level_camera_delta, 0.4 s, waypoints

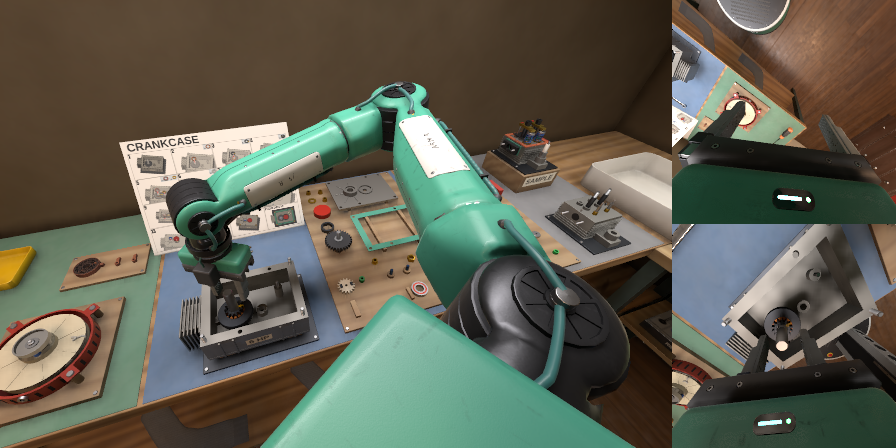R -205 484 334, 0 100 0, 98 0 -21, 46. L -517 173 -50, 0 100 0, -66 0 -75, 110. Base. Head -49 42. Camera 601, 0 68 74, 100 0 0

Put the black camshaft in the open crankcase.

R515463516500465500500 L500500500 B500500500 E501500
